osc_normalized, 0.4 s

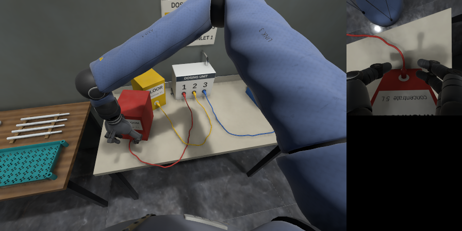R 496 232 92, 7 -1 -100, 18 98 1, 60, tips 0 -42 168, 15 40 169, -15 41 169. Base. Head 0 48. Camera 135 0 686, 66 1 -75, 1 -100 0

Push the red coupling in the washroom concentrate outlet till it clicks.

[-0.168, -0.079, 0.493, -0.001, 0.034, 0.127, 0.21, 0.000, 0.000, 0.000, 0.000, 0.000, 0.000, 0.000, 0.000, 0.000, 0.000, 0.000, 0.000, 0.000, 0.000]
